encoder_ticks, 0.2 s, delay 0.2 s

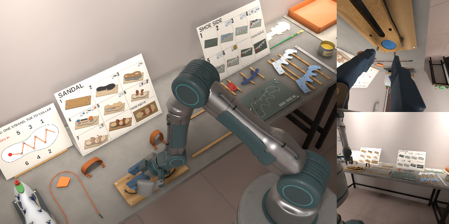R joints -41 56 122 -37 -41 8, 384 442 69, 16 67 -73, -95 30 6, 44. Torso joints 301. Base. Camera -394 540 1354, 63 -20 -75, -30 -95 0
1576,2681,3431,1633,1580,2136,44,301,0,0,2048

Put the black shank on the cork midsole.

1574,2659,3457,1684,1596,2107,21,301,0,0,2048
